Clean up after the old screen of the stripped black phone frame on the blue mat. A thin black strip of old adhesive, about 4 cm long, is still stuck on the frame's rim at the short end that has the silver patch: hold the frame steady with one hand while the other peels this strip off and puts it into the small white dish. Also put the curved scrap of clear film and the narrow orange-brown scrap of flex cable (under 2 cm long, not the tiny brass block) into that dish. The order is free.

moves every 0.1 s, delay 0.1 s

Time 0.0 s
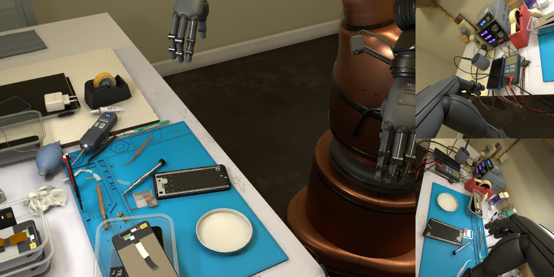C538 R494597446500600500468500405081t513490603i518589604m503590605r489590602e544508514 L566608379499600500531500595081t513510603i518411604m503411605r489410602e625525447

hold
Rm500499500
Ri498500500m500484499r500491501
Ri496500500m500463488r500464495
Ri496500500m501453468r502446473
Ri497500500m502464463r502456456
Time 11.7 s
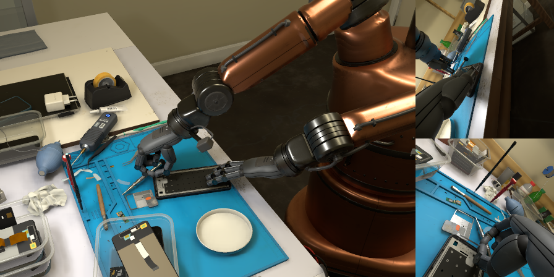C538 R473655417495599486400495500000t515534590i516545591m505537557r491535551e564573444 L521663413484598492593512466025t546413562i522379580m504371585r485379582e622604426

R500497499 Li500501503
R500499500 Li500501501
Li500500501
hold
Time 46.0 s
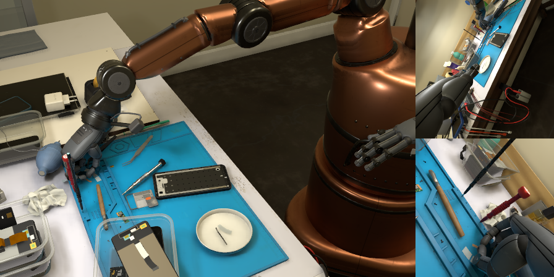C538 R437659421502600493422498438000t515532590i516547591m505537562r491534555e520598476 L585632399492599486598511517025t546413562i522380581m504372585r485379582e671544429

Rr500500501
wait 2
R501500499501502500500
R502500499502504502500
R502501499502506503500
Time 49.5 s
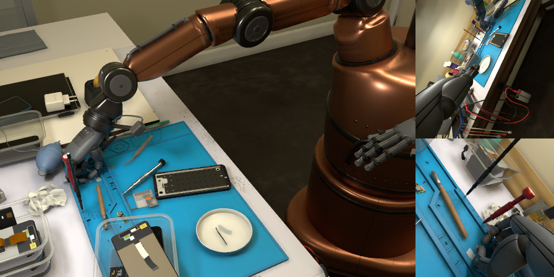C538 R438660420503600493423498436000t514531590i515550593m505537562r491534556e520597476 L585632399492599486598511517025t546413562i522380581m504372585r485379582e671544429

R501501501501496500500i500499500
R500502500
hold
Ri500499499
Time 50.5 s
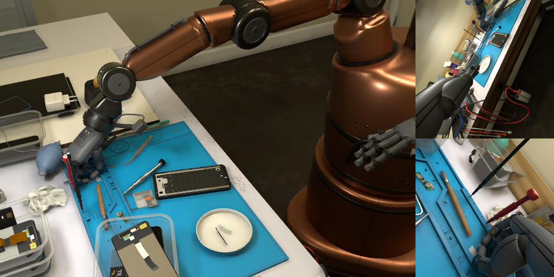C538 R439661420503600494426498432000t515531590i515548592m505536562r491534556e519599477 L585632399492599486598511517025t546413562i522380581m504372585r485379582e671544429

hold
Rt500500499i500499499
Rt500503498i500497498m500500499r500500498
Rm500500497
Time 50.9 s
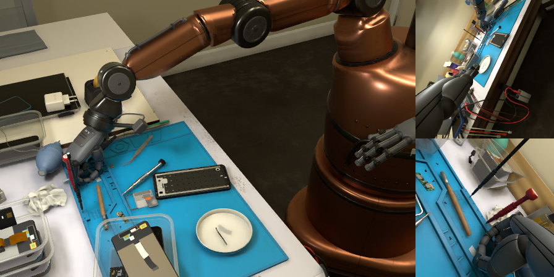C538 R439661420503600493426498432000t515533591i516545592m505536562r491534556e519599477 L585632399492599486598511517025t546413562i522380581m504372585r485379582e671544429

Rr500500497
Rm500500497
Rm500500497r500500498
Rr500500498
Rm500500498
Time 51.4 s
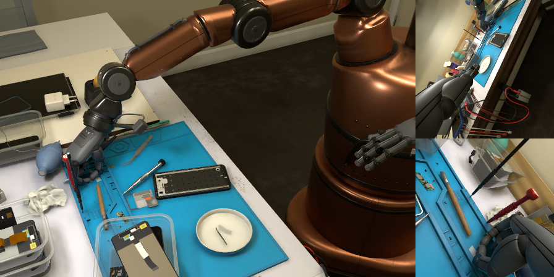C538 R439661420503600493426498432000t514533590i516545592m505537557r491534551e519599477 L585632399492599486598511517025t546413562i522380581m504372585r485379582e671544429

hold
Rr500501499
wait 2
R500500500
R500499500
R500498500
R500496500
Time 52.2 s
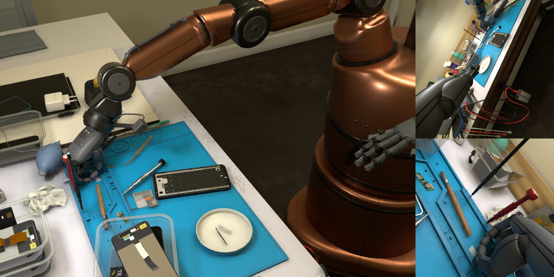C538 R439661420503600494426498432000t514533591i516545592m505537556r491535550e519598477 L585632399492599486598511517025t546413562i522380581m504372585r485379582e671544429

R500493500
R500491500
R500491500
R500494500
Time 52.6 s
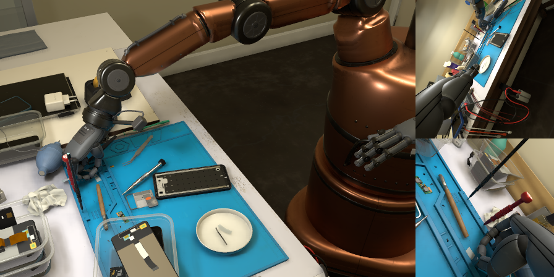C538 R439658420503600493426498432000t514533591i516545592m505537556r491535550e520595477 L585632399492599486598511517025t546413562i522380581m504372585r485379582e671544429

hold
hold
R500499500
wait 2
R502499501
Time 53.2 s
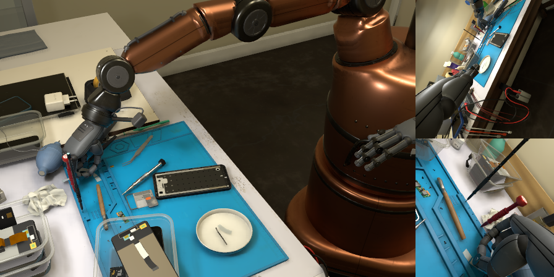C538 R439657420503600493426498432000t514533591i516545592m505537556r491535550e520595477 L585632399492599486598511517025t546413562i522380581m504372585r485379582e671544429

R505498502
R509497502
R513496503
R518495505
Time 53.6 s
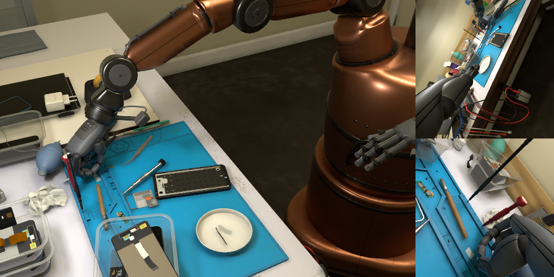C538 R441656421503600493426498433000t514533591i516545592m505537556r491535550e521585477 L585632399492599486598511517025t546413562i522380581m504372585r485379582e671544429

R522493506
R525493504
R527494501
R528495497
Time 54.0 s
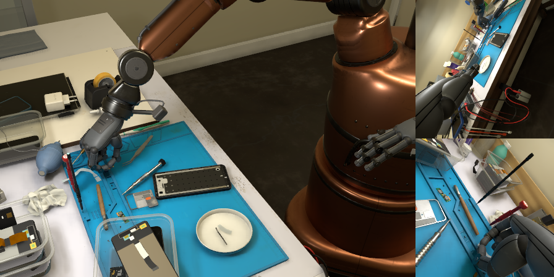C538 R451654422503600493426498433000t514533591i516545592m505537556r491535550e524570480 L585632399492599487598511517025t546413562i522380581m504372585r485379582e671544429

R529495493
R529497488500500500500
R529498483
R529498480500500501500
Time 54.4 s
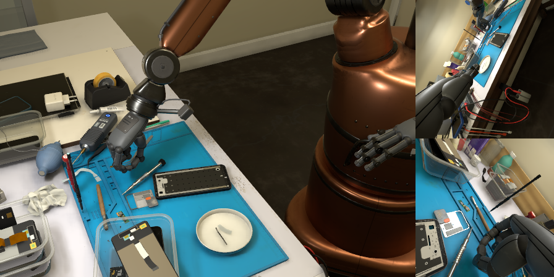C538 R464652418503600493426497433000t514533591i516545592m505537556r491535550e529562477 L585632399492599486598511517025t546413562i522380581m504372585r485379582e671544429

R529498478
R529499478
R529500478
R528499478
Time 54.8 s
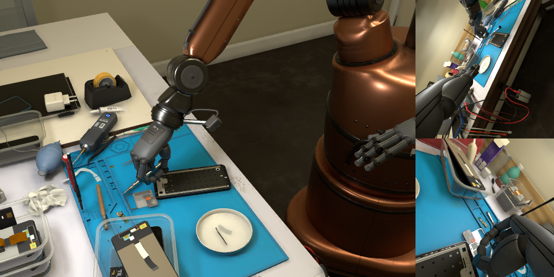C538 R477652408502600493426497433000t514533591i516545592m505537556r491535550e537559469 L585632399492599486598511517025t546413562i522380581m504372585r485379582e671544429

R528499478
R529499478499500501500
R529499478
R528499479
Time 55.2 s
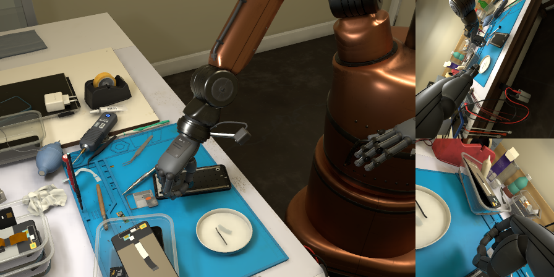C538 R489652398501600492426495433000t514533591i516545592m505537556r491535550e547558462 L585632399492599486598511517025t546413562i522380581m504372585r485379582e671544429

R528499478
R527499479
R526500481
R522503483
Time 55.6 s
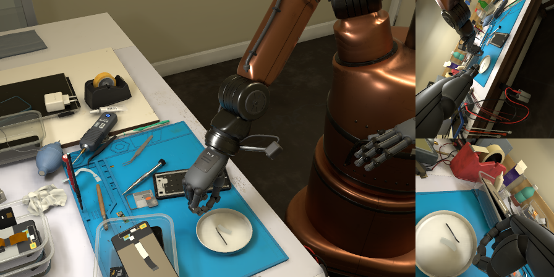C538 R501651388501600492426495433000t514533591i516545592m505537556r491535550e558558454 L585632399492599486598511517025t546413562i522380581m504372585r485379582e671544429

R518505485499500501500
R514508489
R510509493
R506507496
